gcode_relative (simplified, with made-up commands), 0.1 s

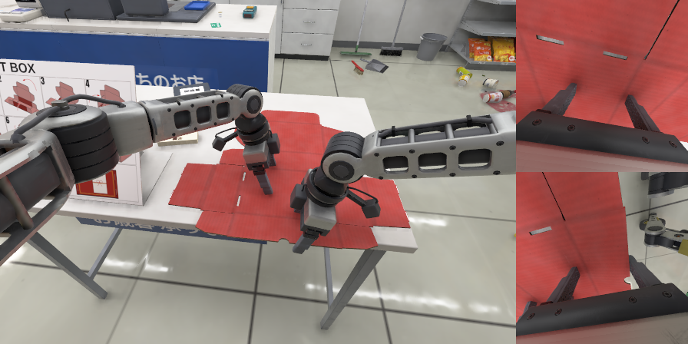R 416 -35 816, 2 21 -98, -100 -1 -2, 86. L 558 43 817, 0 -28 -96, 100 1 0, 89. Base. Head 8 45. Camera 117 11 1267, 70 10 -71, 14 -99 0

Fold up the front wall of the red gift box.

T1 G91 G1 X0.7 Y0.0 Z1.9 A0.1 B3.0 C0.0 S83.3
T2 G91 G1 X0.0 Y0.0 Z0.0 A0.0 B0.0 C0.0 S90.0
